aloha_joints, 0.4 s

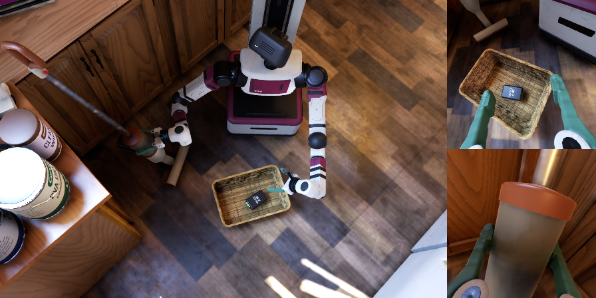R joints 5 48 108 -29 -99 78, 370 -604 355, 16 -96 -21, -99 -15 -4, 93. L joints 66 14 31 -125 113 -109, 516 48 283, -36 -55 -75, -83 55 -1, 100. Torso joints 51. Camera 1020 -202 2190, -32 0 -95, -2 100 1
[1.151, 0.244, 0.547, -2.181, 1.968, -1.897, 1.00, 0.083, 0.844, 1.877, -0.507, -1.721, 1.363, 0.93, 0.051]

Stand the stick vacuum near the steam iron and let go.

[1.145, 0.246, 0.557, -2.176, 1.971, -1.895, 1.00, 0.182, 0.977, 1.506, -0.388, -1.549, 1.462, 0.85, 0.052]
